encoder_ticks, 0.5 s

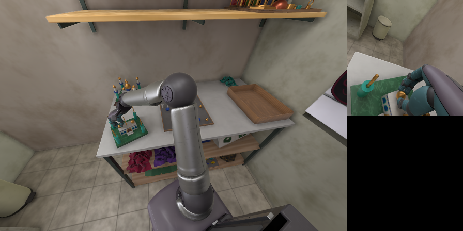R joints 9 33 28 91 14 31 -49, 588 194 910, 0 0 -100, 64 77 0, 12, tips 15 32 124, 24 59 126, 6 60 125, -10 43 56, -22 42 51. Torso joints 577. Base. Camera 14 116 1466, 62 -33 -71, -47 -88 0
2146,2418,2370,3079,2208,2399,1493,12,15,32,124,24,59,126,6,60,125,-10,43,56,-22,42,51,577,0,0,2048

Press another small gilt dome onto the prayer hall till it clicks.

2147,2423,2370,3082,2208,2392,1489,0,16,50,118,23,50,123,5,49,120,-10,43,56,-21,41,52,577,0,0,2048
